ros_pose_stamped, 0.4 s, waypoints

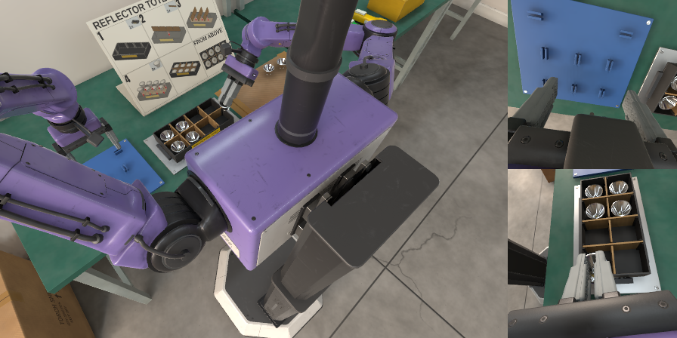R 407 -106 96, -11 70 -71, 99 15 0, 12. L 437 280 124, 0 0 -100, 5 -100 0, 94. Base. Camera -120 245 726, 38 -35 -86, -64 -76 3
right_pose: {position: {x: 0.4070, y: -0.1059, z: 0.0964}, orientation: {x: -0.604, y: -0.699, z: -0.248, w: 0.290}}
right_gripper: {position: 0.0120}
left_pose: {position: {x: 0.4368, y: 0.2799, z: 0.1236}, orientation: {x: -1.000, y: -0.026, z: -0.002, w: 0.001}}
left_gripper: {position: 0.0937}
base: {forward: 0.0000, left: 0.0000, turn_left: 0.000}

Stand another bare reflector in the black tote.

right_pose: {position: {x: 0.4050, y: -0.0258, z: 0.0727}, orientation: {x: -0.605, y: -0.698, z: -0.252, w: 0.289}}
right_gripper: {position: 0.0140}
left_pose: {position: {x: 0.4369, y: 0.2801, z: 0.1236}, orientation: {x: -1.000, y: -0.026, z: -0.002, w: 0.001}}
left_gripper: {position: 0.0940}
